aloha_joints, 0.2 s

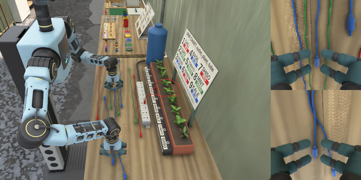R joints -5 75 -25 111 65 -66 32, 351 -375 28, 2 5 -100, 100 -7 2, 17, tips 19 -16 109, 19 17 109, -19 17 109, -19 -17 109. L joints 3 25 -34 116 21 -99 40, 360 143 28, 7 -2 -100, -100 1 -7, 17, tips 19 16 109, 19 -16 109, -19 -17 109, -19 16 109. Torso joints 790. Base. Camera 376 -958 926, 9 77 -63, 100 -9 3
[0.060, 0.439, -0.595, 2.024, 0.371, -1.732, 0.700, 0.15, 0.019, 0.016, 0.109, 0.019, -0.016, 0.109, -0.019, -0.017, 0.109, -0.019, 0.016, 0.109, -0.095, 1.301, -0.435, 1.933, 1.137, -1.152, 0.556, 0.15, 0.019, -0.016, 0.109, 0.019, 0.017, 0.109, -0.019, 0.017, 0.109, -0.019, -0.017, 0.109, 0.790, 0.000, 0.000, 0.000]

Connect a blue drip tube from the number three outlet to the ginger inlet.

[0.079, 0.408, -0.592, 1.923, 0.394, -1.729, 0.692, 0.15, 0.019, 0.016, 0.109, 0.019, -0.016, 0.109, -0.019, -0.016, 0.109, -0.019, 0.017, 0.109, -0.089, 1.283, -0.446, 1.919, 1.118, -1.158, 0.553, 0.15, 0.019, -0.017, 0.109, 0.019, 0.017, 0.109, -0.019, 0.016, 0.109, -0.019, -0.018, 0.109, 0.790, 0.000, 0.000, 0.000]
